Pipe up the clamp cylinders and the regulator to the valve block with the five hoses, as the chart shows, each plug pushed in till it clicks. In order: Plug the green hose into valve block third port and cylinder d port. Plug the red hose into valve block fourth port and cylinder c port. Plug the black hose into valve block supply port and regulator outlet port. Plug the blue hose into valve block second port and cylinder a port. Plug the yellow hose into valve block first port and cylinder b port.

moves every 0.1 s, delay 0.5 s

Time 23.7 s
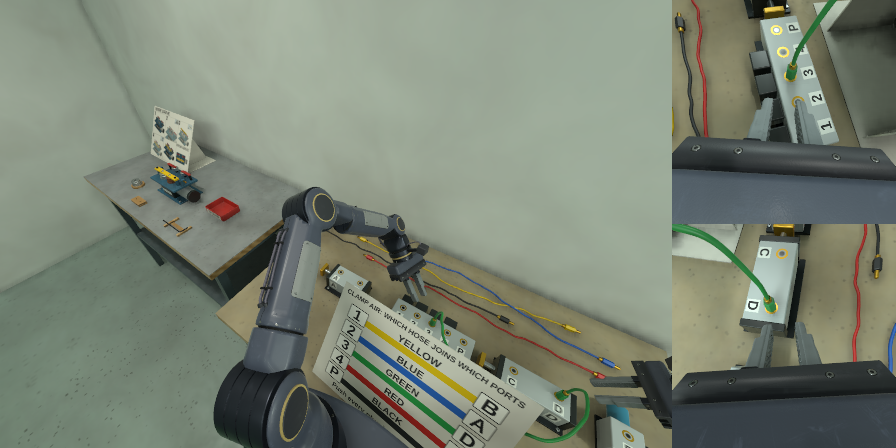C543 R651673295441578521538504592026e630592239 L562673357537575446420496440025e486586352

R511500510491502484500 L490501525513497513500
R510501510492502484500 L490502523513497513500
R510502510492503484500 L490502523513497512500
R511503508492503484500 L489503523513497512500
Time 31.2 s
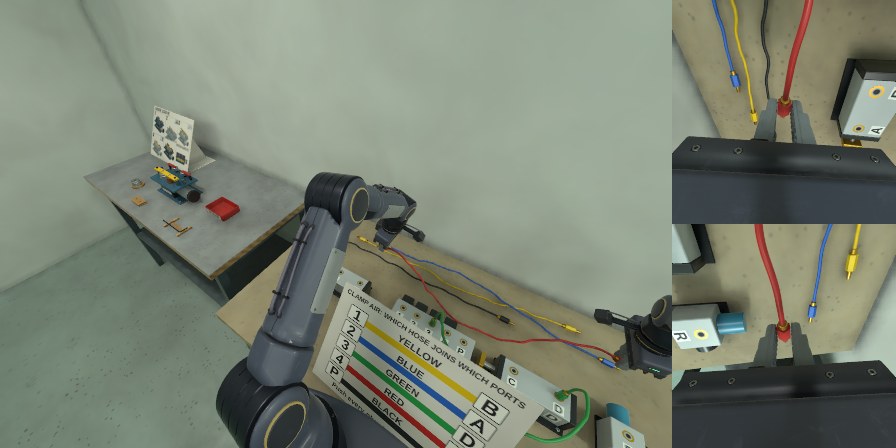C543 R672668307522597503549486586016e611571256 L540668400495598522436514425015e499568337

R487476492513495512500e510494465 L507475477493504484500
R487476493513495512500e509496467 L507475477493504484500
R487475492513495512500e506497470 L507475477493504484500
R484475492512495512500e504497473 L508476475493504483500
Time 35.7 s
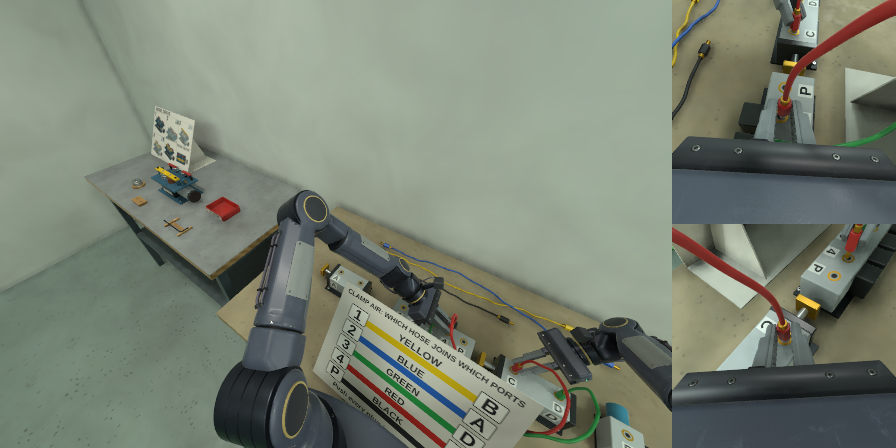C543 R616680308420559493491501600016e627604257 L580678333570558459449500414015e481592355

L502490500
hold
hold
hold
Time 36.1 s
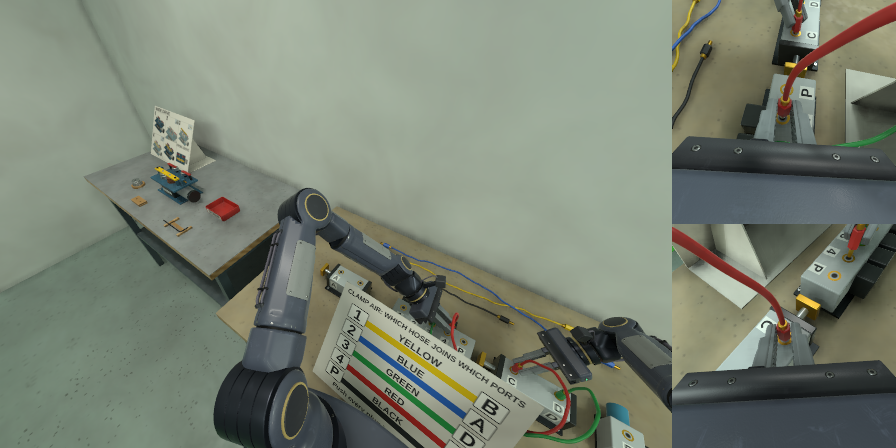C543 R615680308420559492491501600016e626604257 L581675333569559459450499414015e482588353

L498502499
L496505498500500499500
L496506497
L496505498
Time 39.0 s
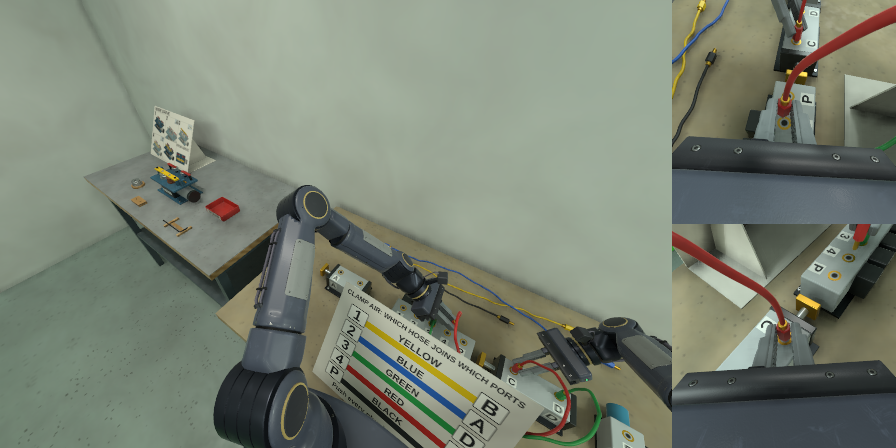C543 R615680308420559492491501600016e626604256 L581675333570558459450500414015e481588353

L499513500
hold
L500511500500500501500
hold
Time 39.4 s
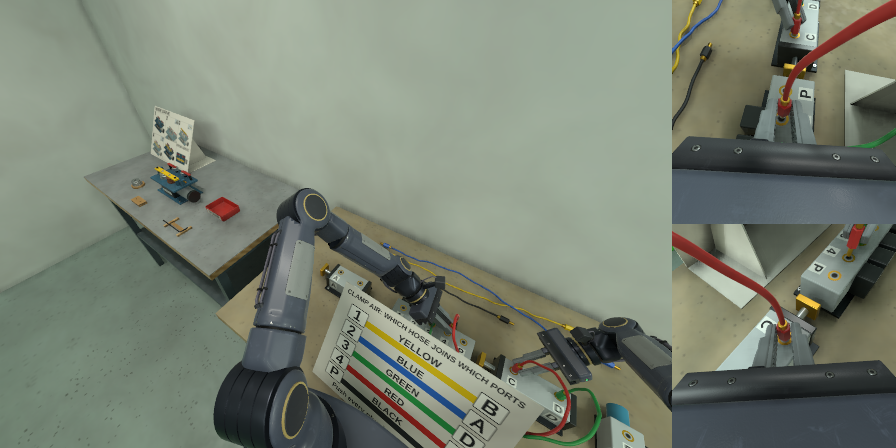C543 R615681308420559492491501600016e626604256 L580678332570558459450500414015e481591354

hold
L501503501e502502500
L503496501e503495498
L504489502
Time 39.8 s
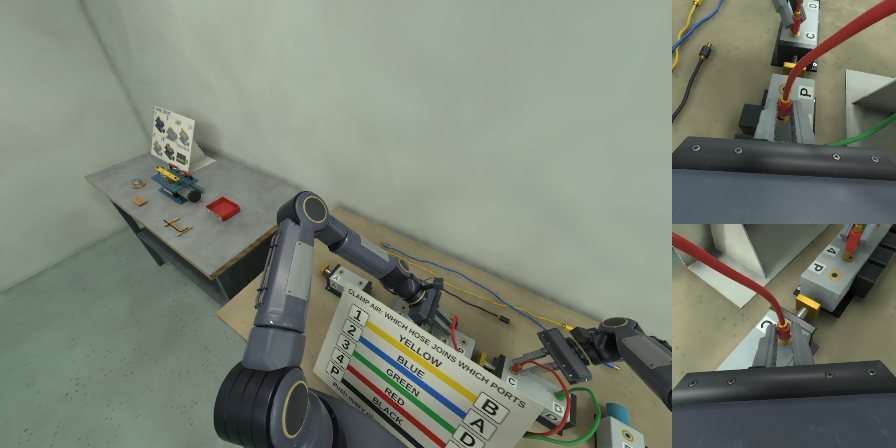C543 R616681308420560493491501600016e627604257 L581679332571557458450500414015e481593356

L503485502
L501489500
hold
hold
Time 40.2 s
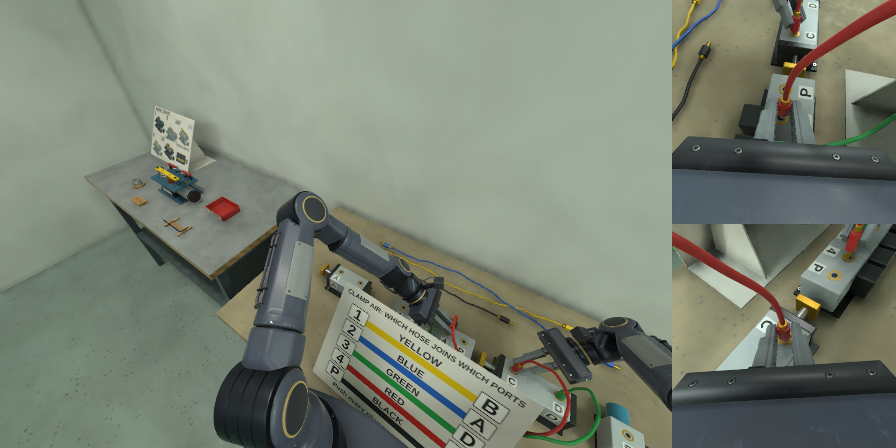C543 R615680308420559492491501600016e626604257 L581677332570558459450500414015e481592355

hold
L497502500
L495504500
L495505500
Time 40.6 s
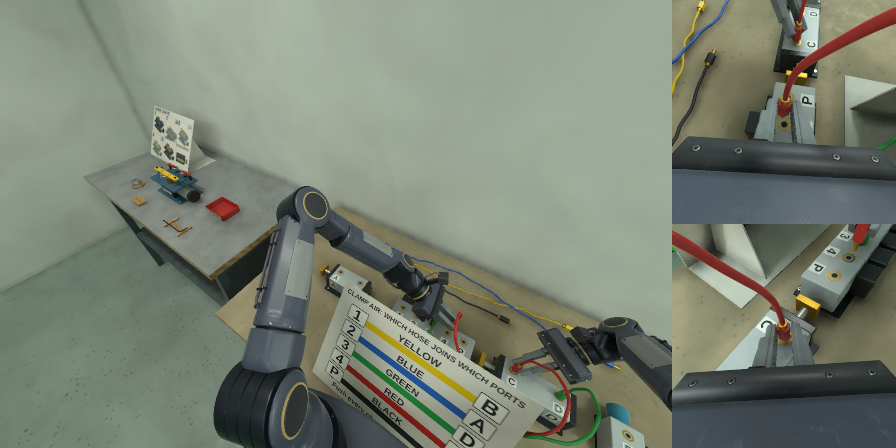C543 R615680308420559492491501600016e626604256 L582674333570558459450500414015e481588353

L495505500
L497506500
L498508499
L499511500
L499512501
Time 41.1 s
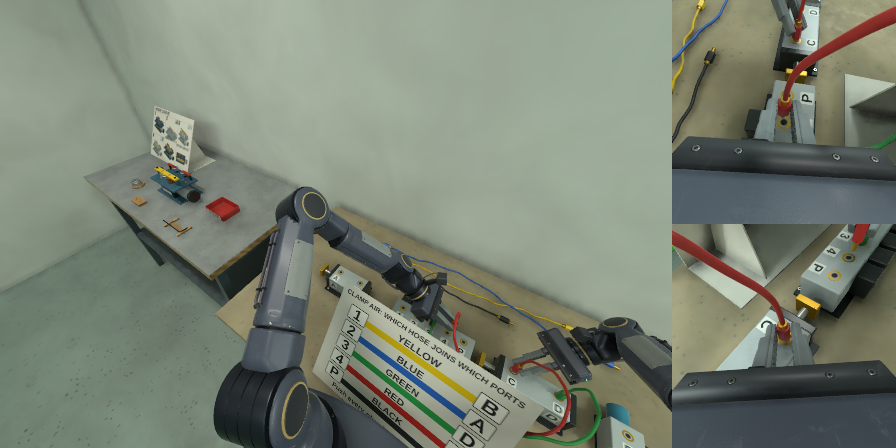C543 R615681308420559492491501600016e626604256 L581675333570558459450500414015e480589354

L500509501
L500509501
hold
hold
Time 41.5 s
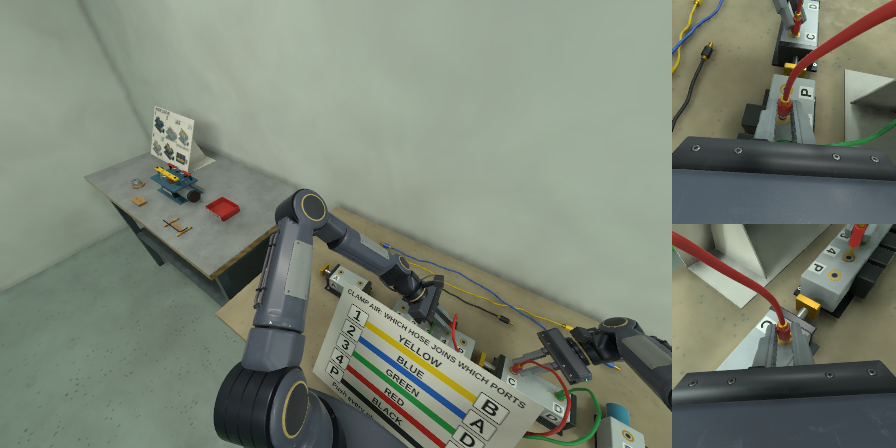C543 R615681308420560492491501600016e626604256 L580678333570558459449500414015e480592355

L500499502
L501491502
L503486502
L503485502
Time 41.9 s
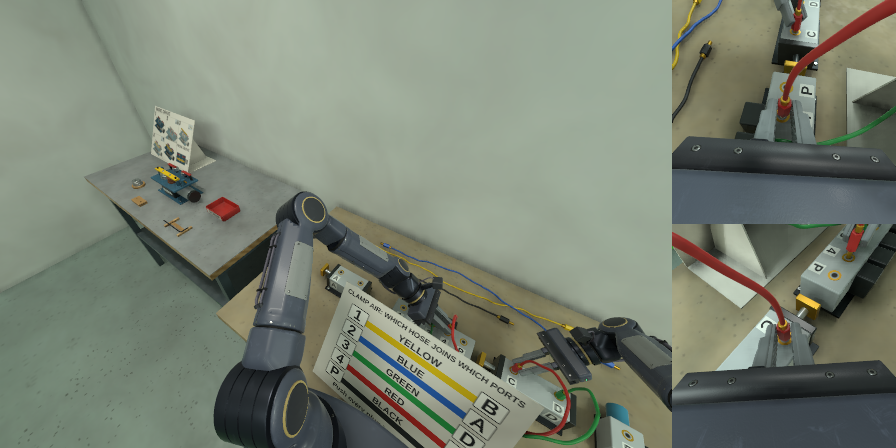C543 R615681308420559493491501600016e626604257 L580679333571558459450500413015e480593356

L501489500
L500495499
hold
hold
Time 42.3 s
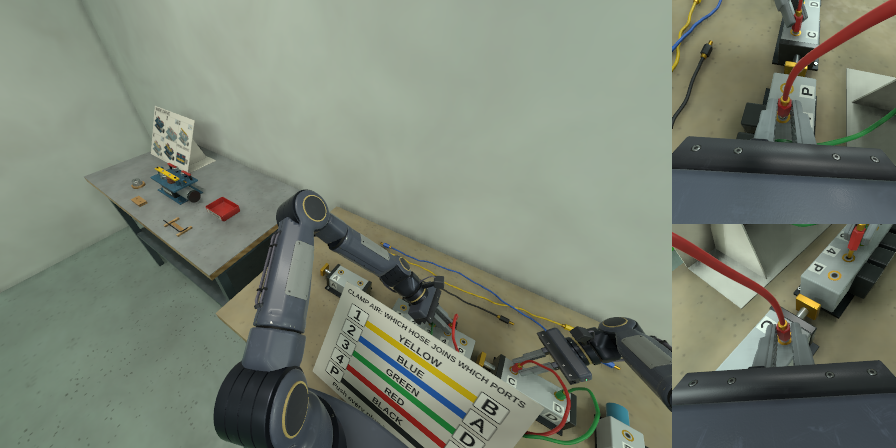C543 R615680308420559492491501600016e626604257 L581676333570558459450500414015e481589354

L498503498
L498507497500500499500
L498508497
L498507497
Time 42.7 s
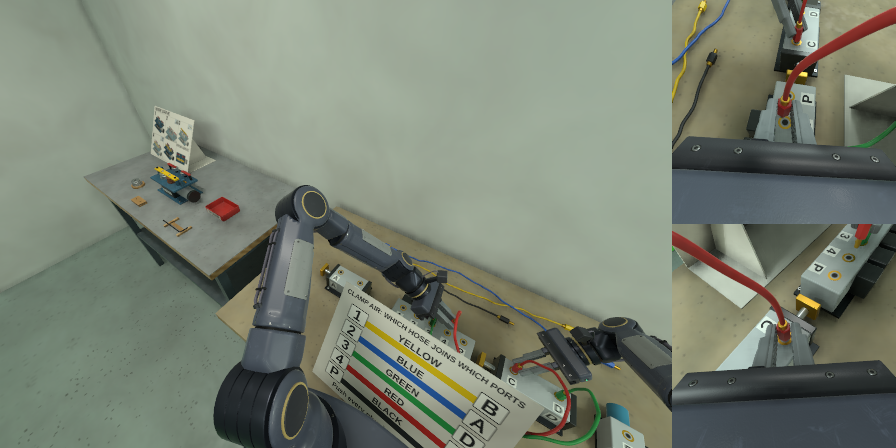C543 R615681308420559492491501600016e626604256 L581673334570558459449500414015e481588353

L498507498
L499508499
L499511500
L499513500
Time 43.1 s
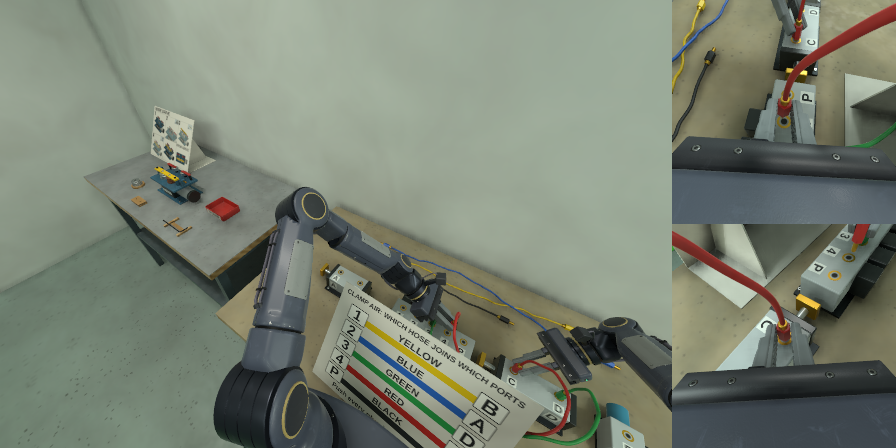C543 R615681308420559492491501600016e626604256 L581676333571557459449500414015e480590354

L499512501
hold
hold
L501504501
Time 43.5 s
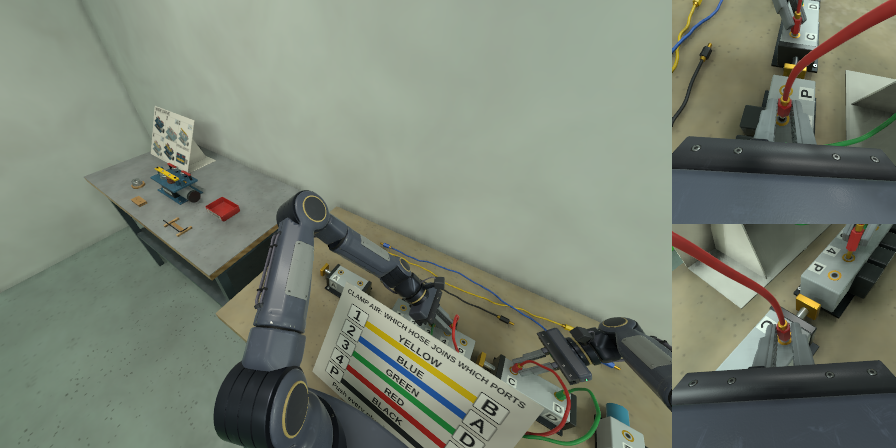C543 R615681308420560492491501600016e626604256 L581678332571557459449500414015e481593355

L502496502
L503489502
L503486501501500500500
L502490500
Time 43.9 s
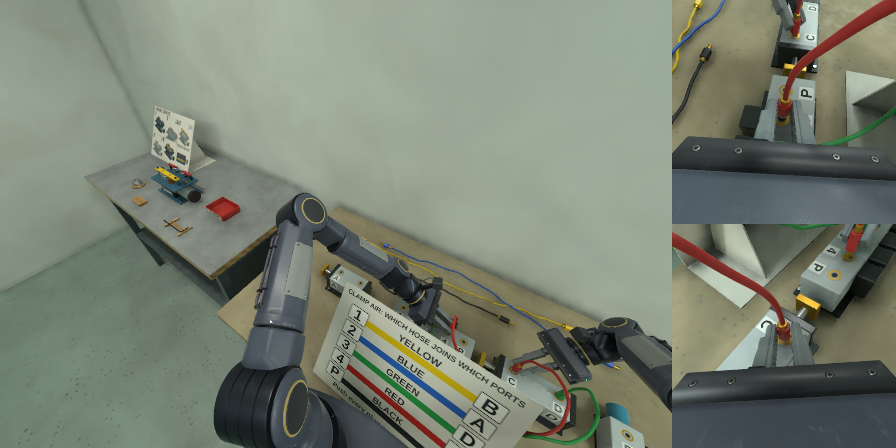C543 R616681308420560493491501600016e626604257 L581679333572556458449500414015e480594356

L500495499
hold
hold
L496502500
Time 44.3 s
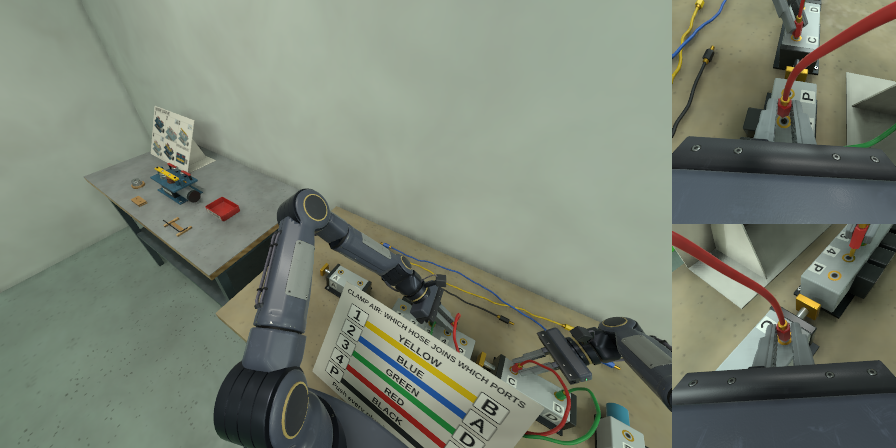C543 R615680308420559492491501600016e626604256 L582675333571558459450500414015e481589354

L494504500
L494504499499500500500
L496504499
L497506499
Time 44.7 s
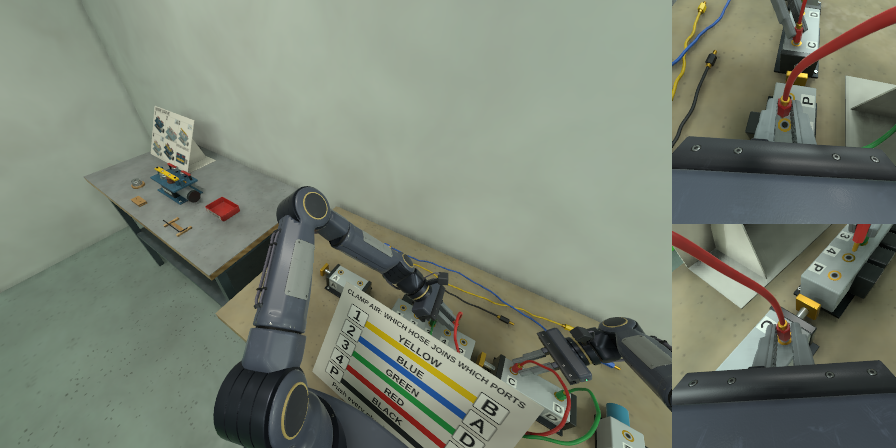C543 R615681308420559492491501600016e626604256 L582674333571558459450501414015e481588353

L498508499
L499511500
L499512501
L499509501
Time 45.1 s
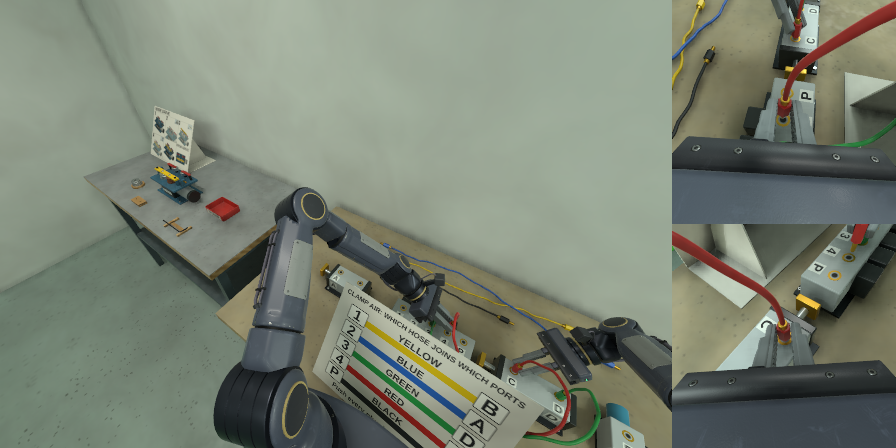C543 R615681308420559492491501600016e626604256 L580676333571557459450500414015e480590354

hold
hold
L500500501
L501492502
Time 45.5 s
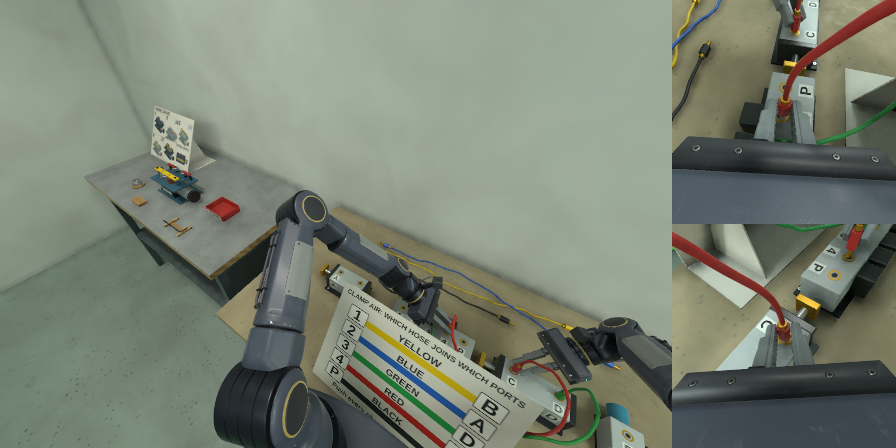C543 R615681308420560493491501600016e626604257 L580679333571557458449500414015e480593355

L503486502
L503485502500500500500
L502489500
hold
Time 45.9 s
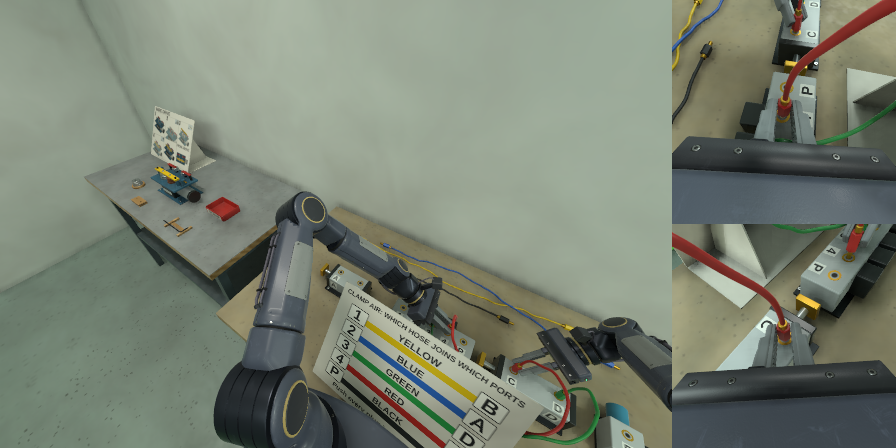C543 R615681308420559492491501600016e626604257 L580678333571557459450500414015e480592355

hold
hold
L498496499500503500500
L498492498500507500500
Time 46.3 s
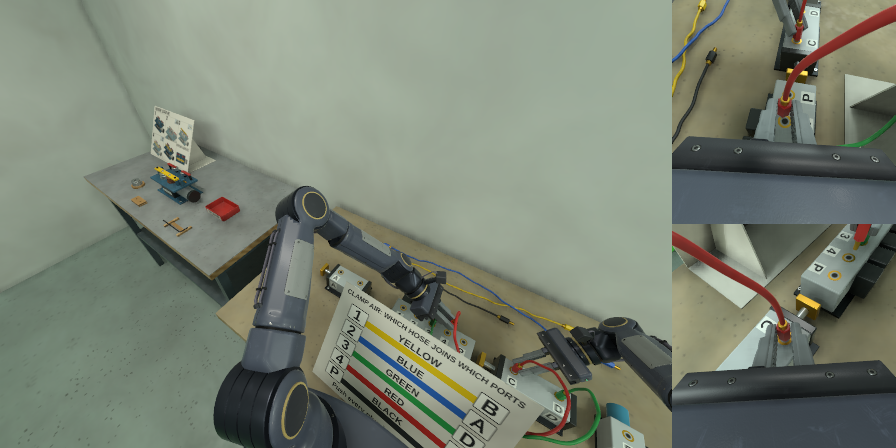C543 R615681308420559492491501600016e626604256 L581673334570558459450499414015e481588353

L498490498500512500500
L497489497501515500500
L498491498501517500500e513503499
L498495498500518500500
L498498499499518500500
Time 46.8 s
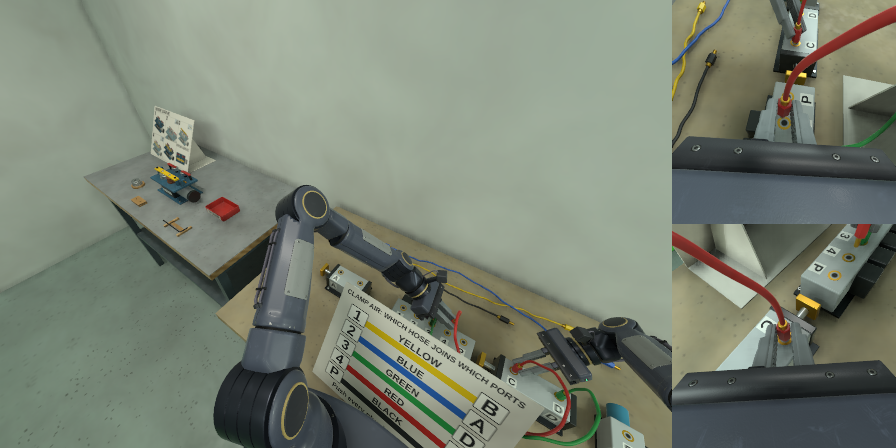C543 R615681308420559492491501600016e626604256 L581672333569558456447500415015e482586352

L499498499500518500500
L499499499500518500500
L500500498500518500500
L500501499500518500500
